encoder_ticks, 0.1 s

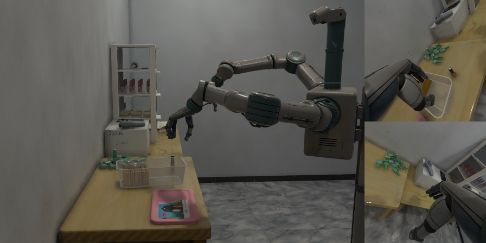R joints 140 34 42 87 94 57 -158, 648 -168 244, 0 0 -100, 100 9 0, 93, tips 15 -10 122, 21 103 119, 4 105 123, -13 105 119, -28 101 98. L joints 112 65 77 110 -87 -76 70, 589 230 183, 7 0 -100, -100 2 -7, 43, tips 15 -19 122, 21 -77 123, 4 -77 123, -12 -78 120, -27 -78 107. Torso joints 690. Camera -40 1522 487, 43 -89 -17, -90 -43 0
3638,2435,2529,3040,3114,2697,248,93,15,-10,122,21,103,119,4,105,123,-13,105,119,-28,101,98,3324,2790,2919,3296,1054,1188,2843,43,15,-19,122,21,-77,123,4,-77,123,-12,-78,120,-27,-78,107,690

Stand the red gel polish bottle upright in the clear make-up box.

3638,2436,2529,3041,3114,2697,247,93,15,-10,122,21,103,119,4,105,123,-13,105,119,-28,101,98,3282,2698,2905,3222,1005,1273,2814,43,15,-19,122,21,-77,123,4,-77,123,-12,-78,120,-27,-79,107,690
